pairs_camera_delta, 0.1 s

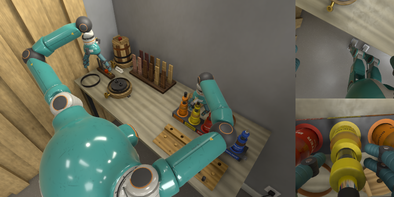R 286 69 982, 5 68 73, -71 -49 50, 54, tips 0 -36 146, 12 35 146, -12 35 146. L -281 -178 954, 5 69 72, 94 20 -26, 126, tips 0 75 145, 12 -74 147, -12 -74 147. Base. Camera 1726, -5 -69 -72

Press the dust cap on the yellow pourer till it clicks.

R: position x=+1 y=+13 z=+12 rotation rx=-0.6 ry=+0.0 rz=+0.1 grip=+1 thumb thumb_x=+0 thumb_y=+0 thumb_z=+0 index index_x=+0 index_y=+0 index_z=+0 middle middle_x=+0 middle_y=+0 middle_z=+0 | L: position x=+1 y=-1 z=+1 rotation rx=+0.0 ry=+0.0 rz=+0.1 | base forward=+0 left=+0 turn_left=+0.0
